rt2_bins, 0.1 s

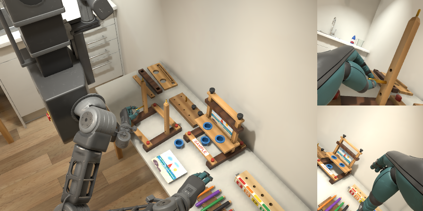R 236 -562 372, 39 14 -91, 86 30 41, 96, tips 15 -12 123, 21 106 124, 4 106 125, -13 107 122. L 349 114 92, 88 32 -36, 15 -89 -42, 0, tips 15 -38 124, 16 -57 126, 7 -45 64, -10 -43 57. Base. Camera -114 -946 1366, 34 59 -73, 85 -53 -3

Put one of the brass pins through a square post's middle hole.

0 128 128 128 128 128 128 0 128 128 128 128 128 128 128 128 128 128 128 128 128 128 128 128 128 128 255 128 128 128 128 128 128 128 128 128 128 128 128 128 128 128
